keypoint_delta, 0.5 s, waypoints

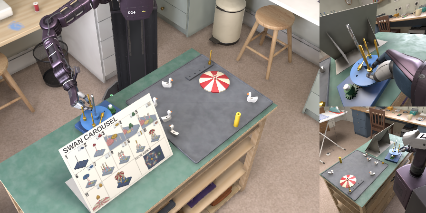R -308 1305 1197, 81 56 -16, -22 5 -97, 3, tips 13 29 105, 13 51 105, 6 38 54, -8 36 48, -19 35 44. Base. Camera 2197, 0 74 68, 100 0 0

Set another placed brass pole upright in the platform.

R501504499494507497496507506t501509497i501491497m500500500r500499500l500500500 B500500500
